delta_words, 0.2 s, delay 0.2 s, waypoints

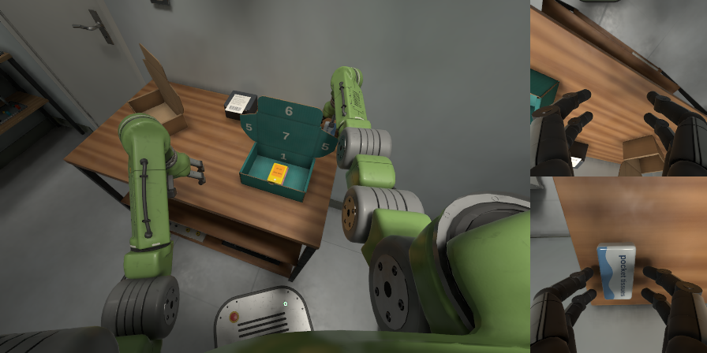R 274 640 678, 7 97 21, -94 0 33, 69, tips 18 -43 147, 18 42 146, -18 42 147, -18 -42 147. L -245 544 354, -5 97 25, -98 -1 -19, 78, tips 18 47 146, 18 -47 146, -18 -47 146, -18 47 146. Base. Head -12 56. Camera 1475, 0 83 55, 100 0 0

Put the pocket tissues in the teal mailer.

R down 13 near 1 open 1t500500500i500500500m500500500r500500500 L right 0 tipaway 0 open 1t500500500i500500500m500500500r500500500 B500500500
